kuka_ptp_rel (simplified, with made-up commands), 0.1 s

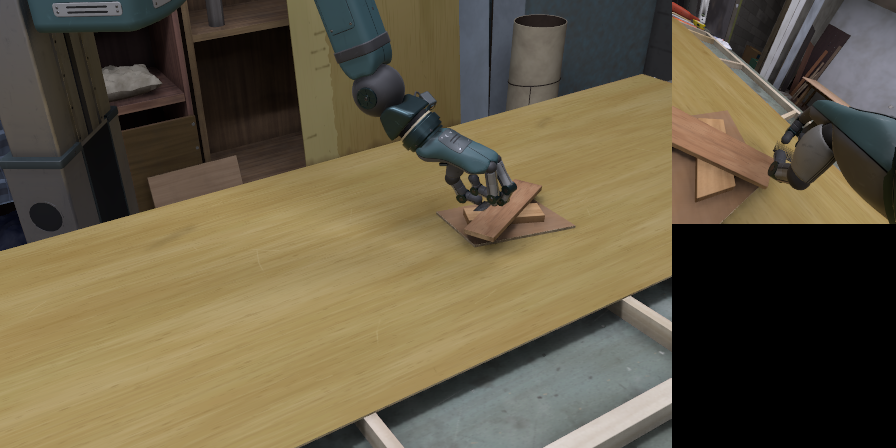R joints 25 72 85 -30 14, 682 -261 102, 32 1 -95, 78 -57 26, 7, tips 18 30 107, 18 59 109, 6 45 63. Torso joints 829. Camera 564 -1150 602, -11 85 -51, 99 10 -4

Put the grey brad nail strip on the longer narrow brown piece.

PTP_REL {A1 -1.67, A2 0.53, A3 -3.00, A4 5.68, A5 -0.17}
GRIP(0.0)
